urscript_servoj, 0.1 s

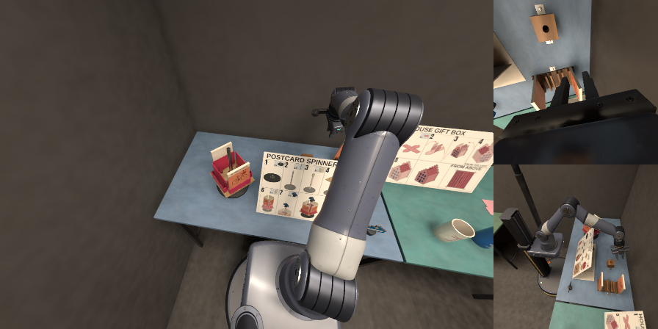R joints 8 49 59 -12 54 77, 680 -128 224, 27 -20 -94, 95 20 23, 28. Torso joints 555. Base. Head 10 53. Camera 15 166 772, 59 10 -80, 17 -99 0
servoj([0.1473, 0.8578, 1.0376, -0.2014, 0.9459, 1.3421])
rq_move(191)
set_torso([0.555])
set_base([0.000, 0.000, 0.0000])
set_head([0.1670, 0.9223])

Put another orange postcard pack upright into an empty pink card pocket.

servoj([0.1949, 0.9771, 0.8355, -0.2898, 1.0960, 1.3825])
